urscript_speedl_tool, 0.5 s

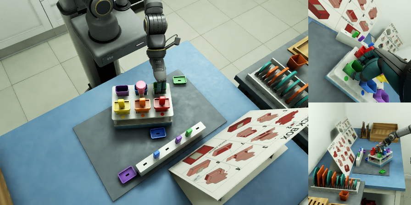R 33 659 451, 0 100 0, 8 0 -100, 25, tips 13 21 104, 18 58 105, 3 58 105. Base. Camera 785, 1 87 50, 100 -2 0

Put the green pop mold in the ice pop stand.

speedl(in_tool([-0.002, 0.000, 0.006, 0.00, 0.00, 0.00]), a=5)
rq_move(169)
set_thumb([-0.001, -0.023, 0.005])
set_index([0.000, 0.017, 0.003])
set_middle([-0.001, 0.012, 0.002])
set_base([0.000, 0.000, 0.000])
